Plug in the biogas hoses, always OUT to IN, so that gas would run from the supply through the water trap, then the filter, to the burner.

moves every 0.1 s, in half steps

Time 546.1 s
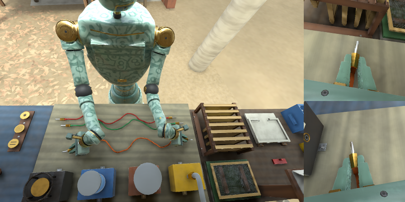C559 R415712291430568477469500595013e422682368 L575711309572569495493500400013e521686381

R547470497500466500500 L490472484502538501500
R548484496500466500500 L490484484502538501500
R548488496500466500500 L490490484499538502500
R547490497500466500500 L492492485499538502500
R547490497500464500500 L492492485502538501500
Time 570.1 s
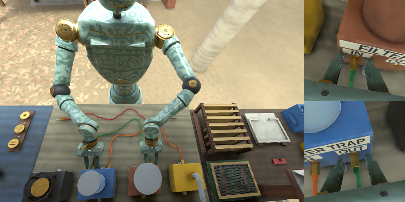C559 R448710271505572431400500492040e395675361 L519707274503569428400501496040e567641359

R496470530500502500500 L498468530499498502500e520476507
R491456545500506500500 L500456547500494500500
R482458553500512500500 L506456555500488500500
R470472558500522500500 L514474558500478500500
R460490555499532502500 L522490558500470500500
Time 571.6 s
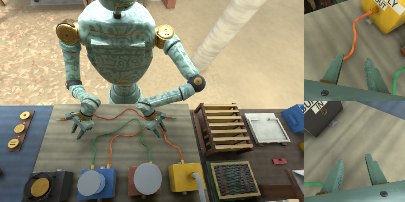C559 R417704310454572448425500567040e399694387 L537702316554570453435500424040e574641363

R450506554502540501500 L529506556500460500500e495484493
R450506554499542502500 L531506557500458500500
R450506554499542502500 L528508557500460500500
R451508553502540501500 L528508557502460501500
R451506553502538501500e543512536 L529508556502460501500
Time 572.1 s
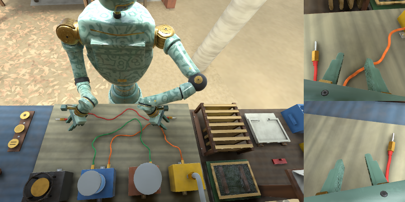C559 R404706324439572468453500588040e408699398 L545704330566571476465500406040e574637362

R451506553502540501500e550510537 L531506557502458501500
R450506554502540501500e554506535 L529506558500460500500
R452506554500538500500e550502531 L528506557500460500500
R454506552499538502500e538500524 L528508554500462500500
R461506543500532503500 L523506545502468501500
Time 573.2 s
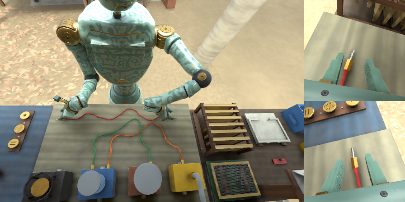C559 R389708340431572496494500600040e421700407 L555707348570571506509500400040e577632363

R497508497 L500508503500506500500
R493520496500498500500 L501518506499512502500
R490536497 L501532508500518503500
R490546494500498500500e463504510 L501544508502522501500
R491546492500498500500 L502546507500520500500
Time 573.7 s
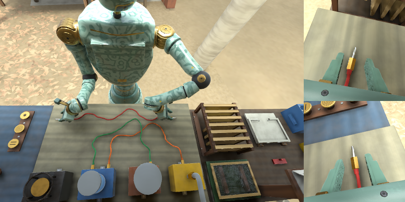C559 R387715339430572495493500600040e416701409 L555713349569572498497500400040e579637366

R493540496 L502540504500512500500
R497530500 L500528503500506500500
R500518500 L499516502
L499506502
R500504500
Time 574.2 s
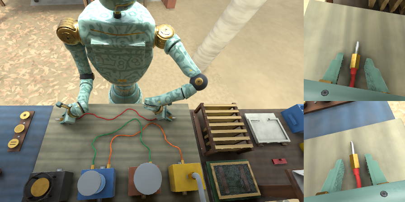C559 R386721338430571495493500600040e413701410 L555720350569572494491500400040e578643367

hold
R500504500501498498500
hold
L498500499
hold
R500504500501500498460 L500500500500500500460
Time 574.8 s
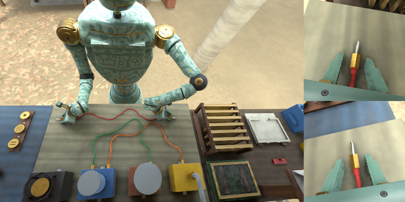C559 R386721338430571494492500600040e412701410 L555720349569572494491500400040e578643367

hold
hold
hold
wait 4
L497500500
hold
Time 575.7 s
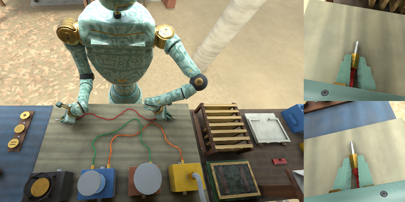C559 R386721338430571494492500600013e412701410 L555720349569572494491500400013e578643367

hold
hold
R501492498501496498500 L492488494500504500500
R503478490501490498500 L486476486500510500500
R506458477500482500500 L475458474500518500500
R510446466500474500500 L465448463500524500500
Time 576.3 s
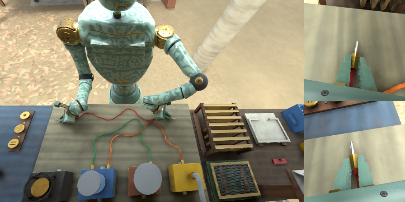C559 R387715335432572488482500598013e412701409 L551714346568572487481500402013e577640365

R512452461500468500500 L458454454500528500500
R512466458500464500500 L454468452500532500500
R513482456500462500500 L454480449500534500500e485508490
R513488456500462500500 L454486449500534500500e487516494
R514490455498464499500 L454490449500534500500
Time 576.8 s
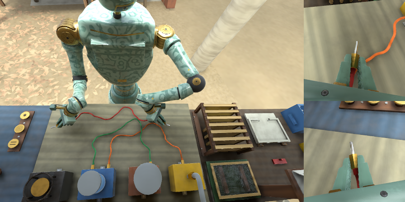C559 R391709323439572467451499587013e403700404 L539707333562572468454501411013e572639361

R514490455498464499500 L453488450499534502500
R513492456500462500500 L453490450499534502500
R513492453501462498500 L454490449500536500500
R514492455500462497500 L454490449500536500500
R513490456498462499500 L453490450500536500500
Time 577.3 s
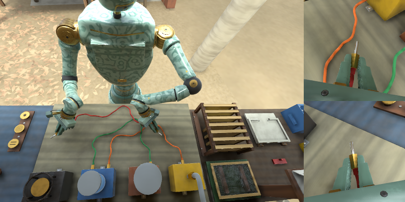C559 R394707311454572448425499566013e389696398 L527705319549572451428500430013e569642360

R513490456498462499500 L453488450499534502500
R512490455500464500500 L453488450499534502500
R513490453500464500500 L454490449500536500500
R516490453500462497500 L453490447500536500500
R514492455500462497500 L453490447500534503500
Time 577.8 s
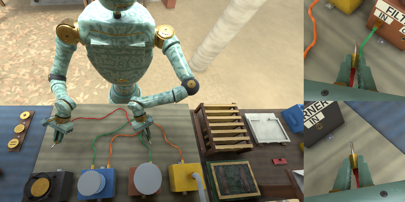C559 R398704299474572436407500538013e376688392 L514702306531572438410501456013e565642358

R514490455498462499500 L453488447500534503500
R514490455500462500500 L454488449499536502500
R513490456500462500500 L454490449500536500500
R513490456501464498500 L454490452502534501500
R511490459500466497500 L459490455500532503500
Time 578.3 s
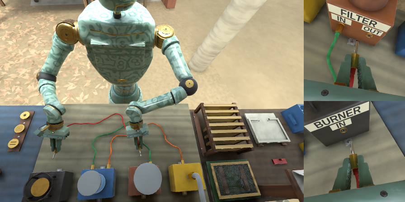C559 R402702287496573431400500506013e367679386 L501699293510572432401500485013e562639356

R510492469498474499500 L469492466499524502500
R505494481498482499500 L480494478499516502500
R502496491 L489496491
hold
L502500501500500500500
L502500501
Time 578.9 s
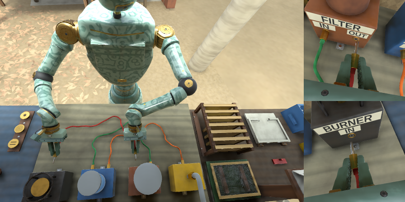C559 R403702283504572431400500495013e365676383 L498698288503572431400500495013e560638355

R500500500
R500506497 L501506498
R501514493 L501518496500502500500
R503526487500498500500 L502534491497502500500
R503536481 L503544490496504499500
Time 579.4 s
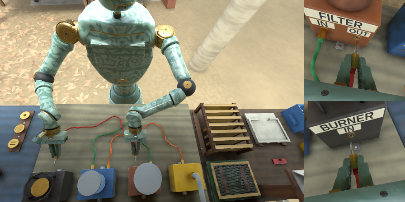C559 R403706281504572431400500494013e366676382 L498703287503571430400500496013e560640355

R502536476 L504544485496502499500
R501528474 L501536483496502499500
R501514474502500501500 L501520480
R502504476 L502506478
R503498474500500500500 L503498474
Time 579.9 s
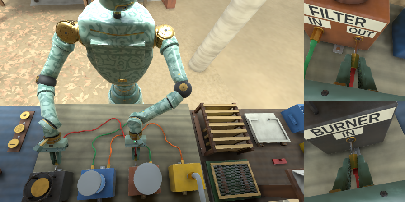C559 R403711274504573432400500494013e370677378 L498710281502570428400500497013e556645355

R503500474 L500498472
R503500469 L500498469
R503502466 L503502466
R505498457 L502500457
R505498447 L502500444
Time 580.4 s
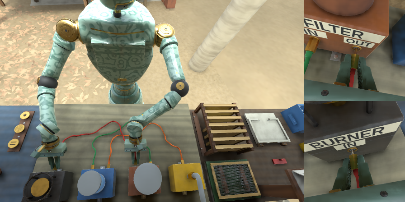C559 R403711268504574433400499494013e374675372 L498709275502571430400500497014e552644354

R506500453 L504502449
R505502463 L502504460
hold
L502504473
R504502480 L501504480
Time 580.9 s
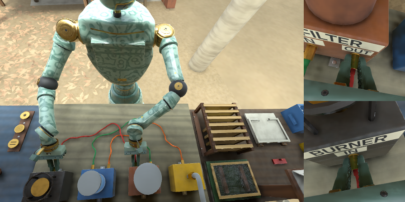C559 R403711266504574433400499494013e376674370 L498709273502571430400500497013e550644353

R503502487 L501504490
R504502495 L500504497
R503502500 L500504503
R504502501 L500504503
hold
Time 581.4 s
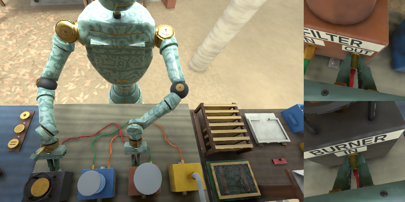C559 R403711266504573432400499494013e375675371 L498709273502570428400500497013e552644353

hold
R504502501498500499540 L500504503500502500540
R504502501498500499540 L500504503500502500540
R502500501498500499540 L500502503499500502540
R499498502498500499518 L500498503499500502518
hold
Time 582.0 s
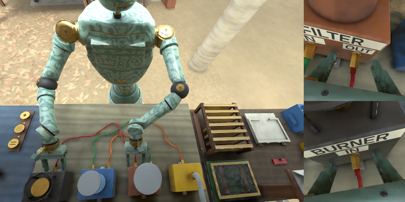C559 R404711266505573431400500493070e375675371 L498710273501570428400499497070e552645354

hold
hold
hold
R500496503 L500498503
R499488510 L499490510
R499476520e491506514 L497476519
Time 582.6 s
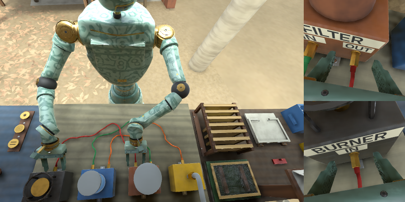C559 R404710268505572431400500494070e374675372 L498709275501570428400499497070e553645354

R498458537e479504522 L496456536
R498442556 L495440553e534464503
R495430569 L493428567
R496426577 L493426577
R496426580 L493426580
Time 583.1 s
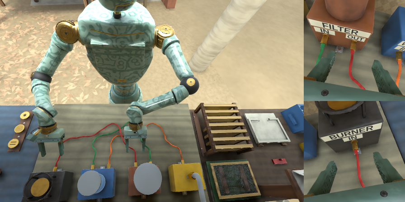C559 R403694284505572431400500494070e364674380 L497692291501569428400499498070e562636355

R497432578 L493430575
R497448560 L494446557
R498466540 L496464539
R500484518e493498505 L497484519
R501494506
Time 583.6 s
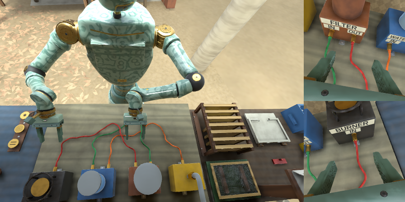C559 R402684295505572431400500493070e356669385 L497682302501570428400500498070e567630357

L500498500
hold
hold
hold
hold
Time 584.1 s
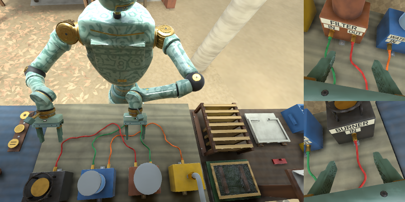C559 R402684295505573431400500493070e357670385 L497682302502570428400500498070e567630357

hold
hold
hold
hold
hold
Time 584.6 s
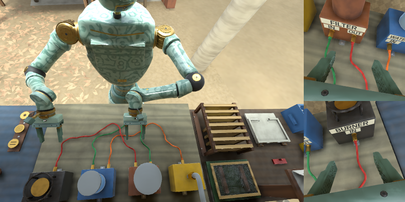C559 R402684295505573431400500493070e357670385 L497682302502570428400500498070e566630357

done
